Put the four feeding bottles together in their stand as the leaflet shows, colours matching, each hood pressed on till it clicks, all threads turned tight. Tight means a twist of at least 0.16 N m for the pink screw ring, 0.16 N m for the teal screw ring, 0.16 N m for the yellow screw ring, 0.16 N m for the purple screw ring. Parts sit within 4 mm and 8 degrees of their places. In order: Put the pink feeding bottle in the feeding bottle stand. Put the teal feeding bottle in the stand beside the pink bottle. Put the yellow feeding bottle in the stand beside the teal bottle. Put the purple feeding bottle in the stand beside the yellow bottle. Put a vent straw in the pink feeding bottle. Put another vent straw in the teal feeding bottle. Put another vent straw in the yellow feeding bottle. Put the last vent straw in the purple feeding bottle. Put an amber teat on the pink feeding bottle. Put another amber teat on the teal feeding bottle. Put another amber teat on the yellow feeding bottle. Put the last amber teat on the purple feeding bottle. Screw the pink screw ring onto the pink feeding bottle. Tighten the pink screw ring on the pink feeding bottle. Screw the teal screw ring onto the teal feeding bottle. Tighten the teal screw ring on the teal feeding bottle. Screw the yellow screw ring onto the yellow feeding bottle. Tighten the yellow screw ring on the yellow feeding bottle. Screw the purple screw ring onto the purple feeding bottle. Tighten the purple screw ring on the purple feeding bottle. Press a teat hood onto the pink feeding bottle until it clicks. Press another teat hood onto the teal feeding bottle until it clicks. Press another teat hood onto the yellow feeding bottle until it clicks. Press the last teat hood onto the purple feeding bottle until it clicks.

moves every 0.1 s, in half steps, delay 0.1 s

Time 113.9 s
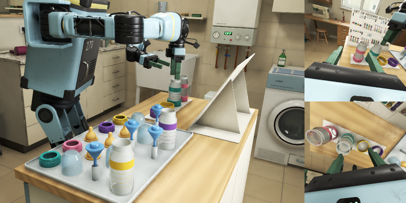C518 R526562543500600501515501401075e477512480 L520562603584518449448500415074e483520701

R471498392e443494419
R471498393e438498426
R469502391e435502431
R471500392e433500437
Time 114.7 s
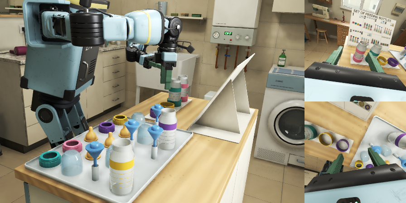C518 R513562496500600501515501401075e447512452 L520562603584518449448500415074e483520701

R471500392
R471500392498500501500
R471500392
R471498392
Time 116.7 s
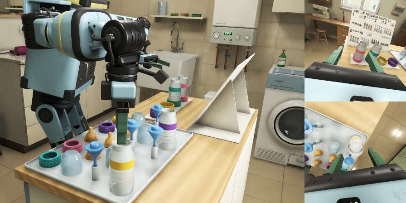C518 R485565394500600500515500401075e426513443 L520562603584518449448500415074e483520701

hold
R500502500
hold
hold
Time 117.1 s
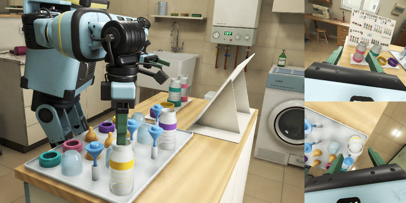C518 R486565394500600500515500401075e426513443 L520562603584518449448500415074e483520701

hold
R504518499
R509538498
R507556498e513510504
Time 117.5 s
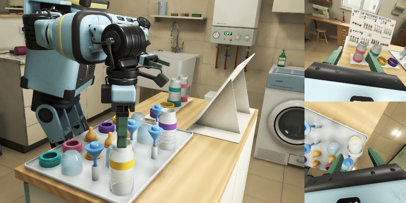C518 R486569394500600500515500401075e427515443 L520562603584518449448500415074e483520701

R502564499
R500554500
R498538499
R498518499
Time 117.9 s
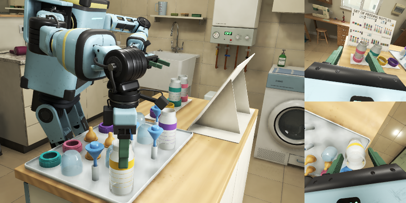C518 R487580394500600500515500401075e429517444 L520562603584518449448500415074e483520701

hold
hold
hold
R500500500500500500460
R500500500500500500460
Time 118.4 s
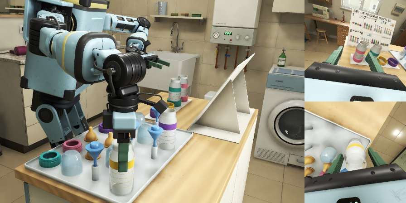C518 R487581394500600500515500401073e428518444 L520562603584518449448500415074e483520701

R500500500500500500460
R500500500500500500460
R500500500500500500490
R500500500500500500490
R500500500500500500490
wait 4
R500480500
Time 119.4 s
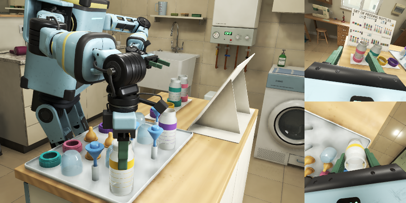C518 R487581394500600500515500401056e428518444 L520562603584518449448500415074e483520701

R501456502
R504426507
R506406516
R509398532
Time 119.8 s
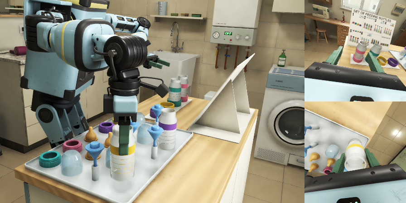C518 R487566396501600500515500401056e426513443 L520562603584518449448500415074e483520701

R511404549
R516418567
R521434583
R524454595
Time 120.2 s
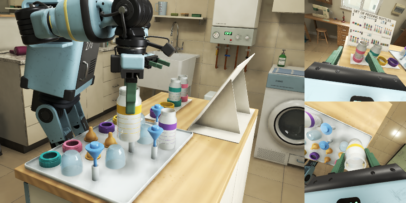C518 R490548409500600499515499401056e422509442 L520562603584518449448500415074e483520701

R524470603e494492498
R527486608e500492500
R526496610
R526502612
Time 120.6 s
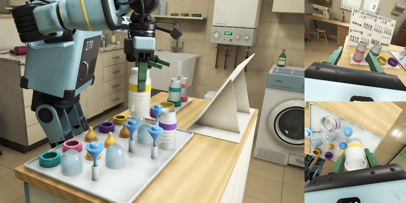C518 R495544432500600499515499401056e421508442 L520562603584518449448500415074e483520701

R526502612502500499500
R528502610
R528502610
R526502612e542492512
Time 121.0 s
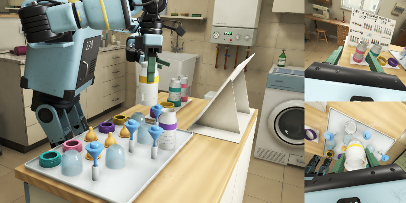C518 R501544455501600499515499401056e427508443 L520562603584518449448500415074e483520701

R524502611e545490515
R526502610e551492519
R526502610e558494523
R525500607e562492529
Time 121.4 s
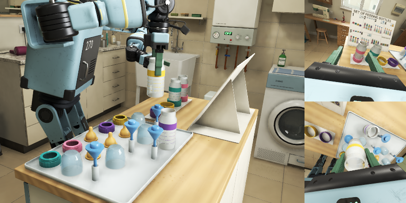C518 R506544479500600499515499401056e438507447 L520562603584518449448500415074e483520701

R524500609e563492533
R524498609
R524502609
R527504608502500499500
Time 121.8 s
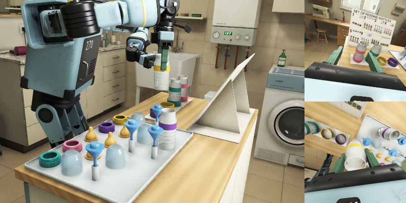C518 R512544503500600499515499401056e453505456 L520562603584518449448500415074e483520700

R525508607e566494553
R523518607e564496558
R522530602e561504562
R520546594
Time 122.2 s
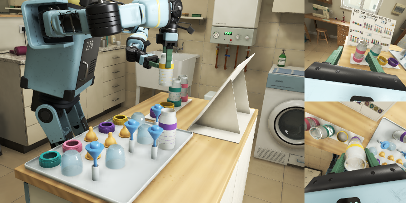C518 R517548526500600500515500401056e467505468 L520562603584517449448500415074e483520701

R518568580
R513578556
R507580533
R502562515
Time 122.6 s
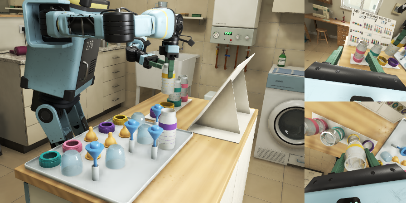C518 R520564539500600500515500401056e474512477 L520562603584518449448500415074e483520701

R500540506
R500518500
hold
hold
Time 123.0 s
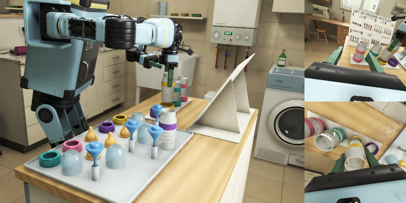C518 R520569539500600500515500401056e474515477 L520562603584518449448500415074e483520701

R500500500
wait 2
R500510500499500502500
R500522500
R498528499499500502500
R498528499e502506501
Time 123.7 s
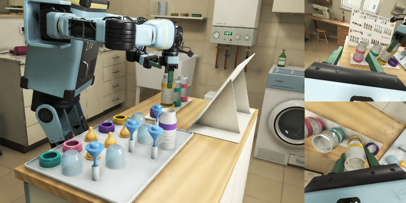C518 R520572539499600500515500401056e475517478 L520562603584518449448500415074e483520701

R500528500e499506502
R500526500e499510502
R500520500
R498522499
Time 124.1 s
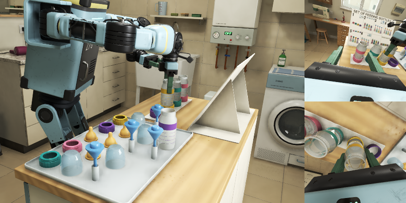C518 R520578539499600500515500401056e475519478 L520562603584517449448500415074e483520701

hold
hold
hold
R500502500500500500516
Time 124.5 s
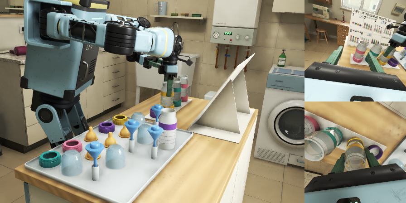C518 R520580539499600500515500401056e474520478 L520562603584518449448500415074e483520701

hold
hold
hold
R500490500
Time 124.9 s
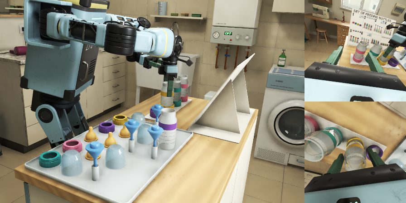C518 R520580539499600500515500401072e474520478 L520562603584518449448500415074e483520701

R500472500
R502452501
R502436501
R501432484
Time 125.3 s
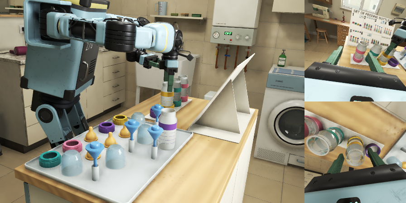C518 R520571539499600500515500401072e475516478 L520562603584518449448500415074e483520701

R498446456
R498462429
R495478409e458484446
R497486397e450488442
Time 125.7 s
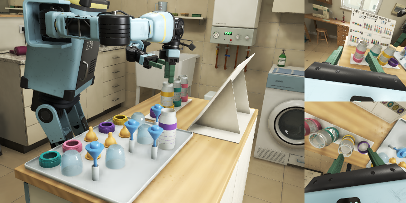C518 R520562525499600500515500401072e468511469 L520562603584518449448500415074e483520701

R496494394e447496445
R495496396e448500451
R496498394e448500456
R496502394e451502463
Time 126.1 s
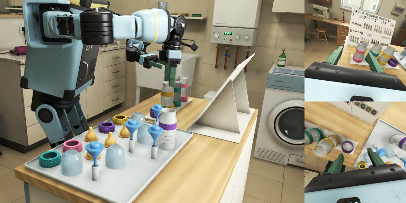C518 R519561503499600500515500401072e456511458 L520562603584518449448500415074e483520701

R497502395e453502468
R497500395e455500470
R496506394498500499500e460502474
R496504394e463502479
